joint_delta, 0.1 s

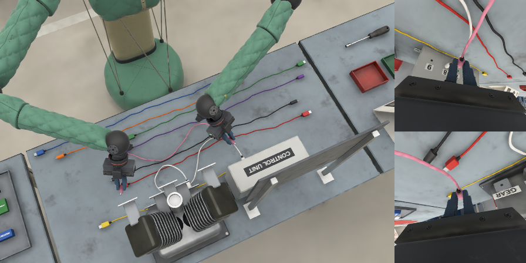R joints 85 50 -92 101 -129 79 -96, 901 -329 970, 51 -27 -82, 46 89 0, 13. L joints 97 32 -108 99 58 -80 103, 896 136 960, 49 28 -82, -49 87 1, 13. Torso joints 677. Base. Camera 1294 -197 2401, -31 15 -94, 41 91 1

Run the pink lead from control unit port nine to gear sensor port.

R495480496486505438422487 L496498495487485573417487 T501 B500500500
